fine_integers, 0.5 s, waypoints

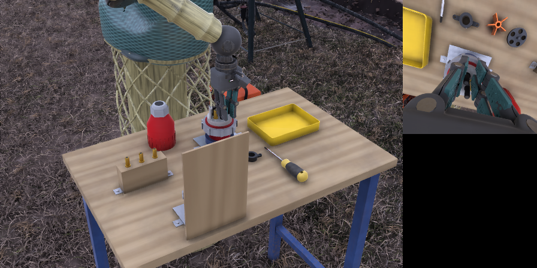R 654 -170 140, 0 1 -100, -7 -100 -1, 17. Base. Camera 1723 -943 913, -71 45 -54, 55 84 -2
65443,-17044,13985,-31299,1118,14,1683,0,0,0

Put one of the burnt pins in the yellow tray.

65439,-17063,13407,-31299,1116,-6,686,-6,0,-1
